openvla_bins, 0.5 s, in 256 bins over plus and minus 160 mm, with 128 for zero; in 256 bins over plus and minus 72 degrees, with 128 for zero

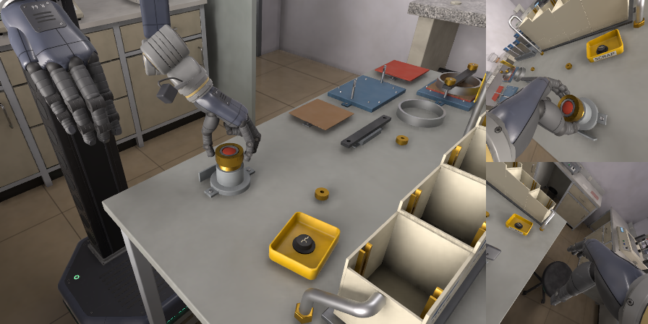R -203 -66 471, 1 81 59, 70 41 -58, 96, tips 15 -12 123, 21 106 124, 4 106 125, -13 107 122, -28 104 102. L -28 -21 748, 1 81 58, -99 -6 10, 61, tips 16 -8 124, 23 -85 125, 6 -85 125, -10 -40 66, -22 -39 60. Base. Camera 506, -1 -81 -59

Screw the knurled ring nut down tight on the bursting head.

128 128 128 128 128 128 255 128 128 128 128 128 128 128 128 128 128 128 128 128 128 128 128 128 128 127 60 77 137 127 123 128 128 132 128 128 132 128 128 128 128 128 128 128 128 128 128
